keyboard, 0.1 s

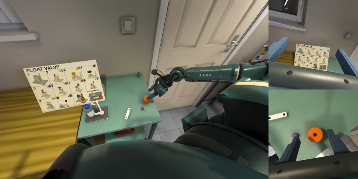R 98 447 403, -54 83 13, 25 1 97, 62. L -435 -29 -39, -13 7 99, 99 1 13, 110. Base. Head -30 45. Camera 536, 0 71 70, 100 0 0

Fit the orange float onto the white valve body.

R> f4 w1 i1 j1
